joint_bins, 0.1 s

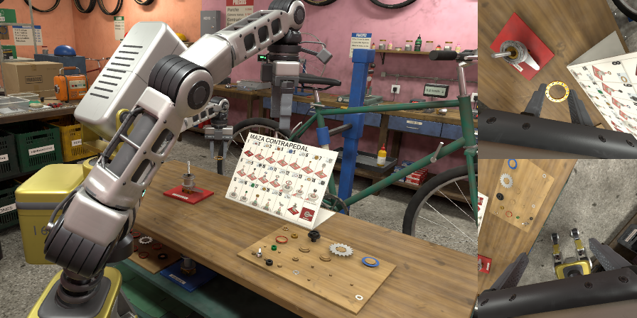R joints 150 -12 -132 39 -15 112 -138, 403 26 497, 0 0 -100, 0 -100 0, 110. L joints 81 86 -63 47 -103 103 45, 287 716 195, 0 0 -100, 100 -7 0, 39. Torso joints 406. Base. Camera 254 -783 661, 7 95 -31, 100 -7 3

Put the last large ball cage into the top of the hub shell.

128 128 128 128 128 128 128 255 128 128 128 128 128 128 128 3 128 128 128 135
